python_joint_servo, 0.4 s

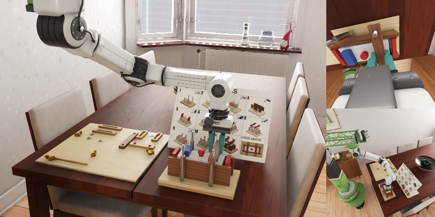R joints -7 60 87 85 -60 -90 -93, 698 -325 142, 0 0 -100, 28 -96 0, 25. Torso joints 520. Base. Camera -343 -820 694, 77 54 -33, 58 -82 2
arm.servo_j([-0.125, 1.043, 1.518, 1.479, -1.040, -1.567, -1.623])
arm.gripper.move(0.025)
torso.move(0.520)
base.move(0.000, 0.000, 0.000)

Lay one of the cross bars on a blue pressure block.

arm.servo_j([-0.125, 1.044, 1.517, 1.479, -1.041, -1.568, -1.623])
arm.gripper.move(0.042)
